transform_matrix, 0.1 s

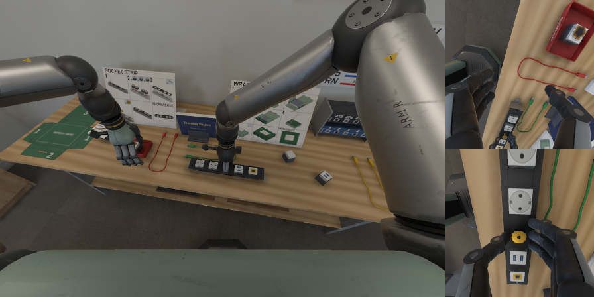R 478 -12 848, -1 0 -100, 100 -5 -1, 31, tips 0 -25 145, 23 23 147, 0 23 147, -23 23 147. L 482 341 945, 0 -1 -100, 99 11 0, 89, tips 0 54 145, 23 -53 147, 0 -52 147, -23 -53 147. Base. Head 0 52. Camera 130 3 1420, 61 0 -79, 0 -100 0
right matrix: 0.054 0.999 -0.007 0.478 0.999 -0.054 -0.004 -0.012 -0.005 -0.006 -1.000 0.848; gripper: 0.031; thumb: 0.000 -0.025 0.145; index: 0.023 0.023 0.147; middle: 0.000 0.023 0.147; ring: -0.023 0.023 0.147
left matrix: -0.109 0.994 0.002 0.482 0.994 0.109 -0.011 0.341 -0.011 0.001 -1.000 0.945; gripper: 0.089; thumb: 0.000 0.054 0.145; index: 0.023 -0.053 0.147; middle: 0.000 -0.052 0.147; ring: -0.023 -0.053 0.147
base: 0.000 0.000 0.000
head: 0.002 0.908

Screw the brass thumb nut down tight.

right matrix: 0.073 0.997 -0.007 0.478 0.997 -0.073 -0.004 -0.013 -0.005 -0.007 -1.000 0.848; gripper: 0.029; thumb: 0.000 -0.024 0.145; index: 0.023 0.022 0.147; middle: 0.000 0.022 0.147; ring: -0.023 0.022 0.147
left matrix: -0.108 0.994 0.002 0.482 0.994 0.108 -0.011 0.341 -0.011 0.001 -1.000 0.945; gripper: 0.090; middle: 0.000 -0.053 0.147
